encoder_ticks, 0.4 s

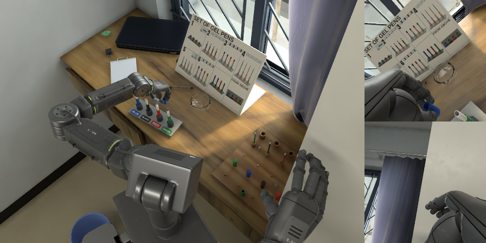R joints 55 143 14 123 -5 21 -154, 235 -120 1640, 53 74 -42, 65 -3 76, 81, tips 13 -10 103, 18 89 104, 3 90 105, -11 90 102, -24 88 86. L joints 89 122 -104 112 76 -40 15, 301 583 1050, 0 -1 -100, -94 -34 0, 9, tips 12 -29 105, 20 -51 106, 5 -51 105, -8 -34 54, -18 -33 49. Torso joints 843. Base. Camera 5 -276 2165, 22 53 -82, 87 -49 -8
2668,3678,2207,3450,1985,2292,300,81,13,-10,103,18,89,104,3,90,105,-11,90,102,-24,88,86,3066,3436,866,3318,2913,1591,2216,9,12,-29,105,20,-51,106,5,-51,105,-8,-34,54,-18,-33,49,843,0,0,2048

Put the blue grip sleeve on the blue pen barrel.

2667,3678,2208,3448,1986,2293,300,81,13,-10,103,18,89,104,3,90,105,-11,90,102,-24,88,86,3096,3469,910,3115,3115,1538,1936,0,13,-33,104,20,-49,105,5,-50,105,-8,-34,55,-18,-33,49,842,0,0,2048
